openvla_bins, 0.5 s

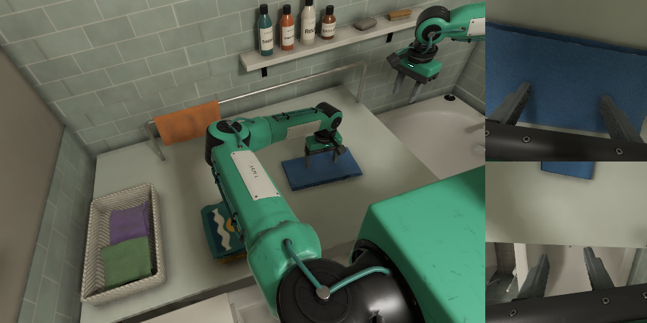R 495 -207 852, 11 64 76, -50 -63 60, 45. L 284 1 1006, 13 67 73, -98 21 -2, 90. Base. Camera 820, -13 -66 -74

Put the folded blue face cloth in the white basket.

125 111 122 122 127 122 104 130 136 136 128 128 128 208 128 128 128
